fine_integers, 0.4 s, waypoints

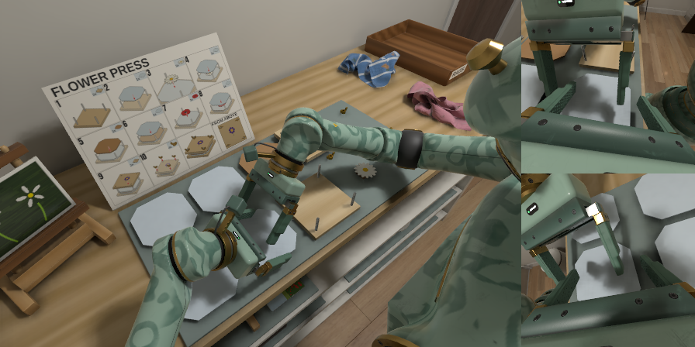R 485 104 53, -7 66 -75, 99 -5 -14, 110. L 444 108 52, 5 -80 -59, -99 4 -14, 110. Base. Camera 173 319 595, 55 -41 -73, -63 -78 -3
48484,10367,5274,-18555,-16706,-5528,11000,44419,10849,5218,15944,-17859,9532,11000,0,0,0

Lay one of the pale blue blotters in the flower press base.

48374,10517,3628,-18570,-16700,-5537,11000,44378,10943,3633,15949,-17862,9525,11000,-16,-8,3
